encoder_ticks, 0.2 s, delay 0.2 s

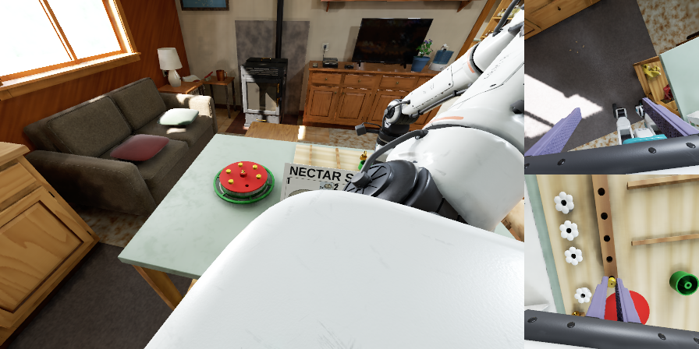R joints 36 132 -99 94 -44 44 -63, 22 -685 63, 0 0 -100, 1 -100 0, 16. L joints 145 24 -124 74 -42 99 -141, 464 176 409, 0 0 -100, 0 -100 0, 128. Torso joints 398. Base. Head -62 40. Camera 110 -75 527, 36 -68 -64, -88 -47 0
2457,3552,919,3112,1544,2551,1333,16,3697,2316,637,2886,1571,3178,440,128,398,0,0,2048,1343,2503

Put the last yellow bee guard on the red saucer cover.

2378,3610,1050,3183,1551,2592,1411,0,3697,2316,637,2885,1571,3178,440,128,398,0,0,2048,1343,2502
